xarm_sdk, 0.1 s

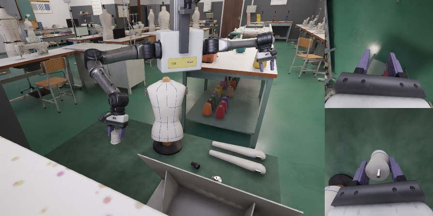R 538 -484 119, 30 -19 -93, -53 -85 1, 50. L 403 421 334, 25 13 -96, -44 -86 -24, 43. Base. Camera 1317 -409 647, -87 18 -46, 22 98 -3
right.set_servo_cartesian([538.1, -484.2, 118.6, 179.6, -21.0, -31.6])
right.set_gripper_position(451)
left.set_servo_cartesian([402.9, 421.3, 333.6, -166.2, -9.2, -29.5])
left.set_gripper_position(389)
base.move(0.0, 0.0, 0.0)

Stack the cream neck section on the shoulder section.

right.set_servo_cartesian([539.9, -462.2, 178.8, 179.7, -20.6, -17.4])
right.set_gripper_position(361)
left.set_servo_cartesian([403.1, 421.5, 333.8, -166.2, -9.1, -29.5])
